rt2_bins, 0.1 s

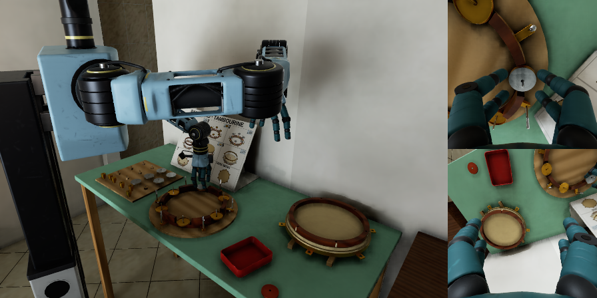R 522 -126 364, 0 0 -100, 0 100 0, 112, tips 19 -66 131, 19 66 131, -19 66 131, -19 -66 131. L 430 186 56, 1 -1 -100, 64 77 0, 40, tips 18 28 131, 19 -28 131, -19 -29 131, -19 28 131. Base. Camera 8 -817 651, 43 82 -38, 89 -46 0

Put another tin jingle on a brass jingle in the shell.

0 128 128 128 128 128 128 0 128 128 128 128 128 128 128 128 128 128 128 128 119 138 136 129 128 119 163 128 128 128 128 128 128 128 128 128 128 128 128 128 128 128
